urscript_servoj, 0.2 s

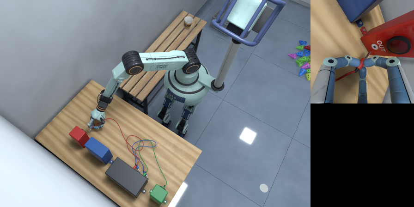R joints 36 58 90 -61 -28 94, 596 -339 46, 71 -5 -71, 31 -87 38, 11, tips 0 -14 132, 11 6 132, -11 8 132. Torso joints 309. Base. Camera 861 332 1551, -39 -25 -89, -57 82 2
servoj([0.6339, 1.0210, 1.5771, -1.0713, -0.4898, 1.6469])
rq_move(235)
set_thumb([0.000, -0.014, 0.132])
set_index([0.011, 0.006, 0.132])
set_middle([-0.011, 0.008, 0.132])
set_torso([0.309])
set_base([0.000, 0.000, 0.0000])

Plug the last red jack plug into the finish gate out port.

servoj([0.6186, 1.0493, 1.5043, -1.1185, -0.4791, 1.7177])
rq_move(255)
set_thumb([0.000, -0.008, 0.127])
set_index([0.011, 0.005, 0.133])
set_middle([-0.005, 0.000, 0.126])
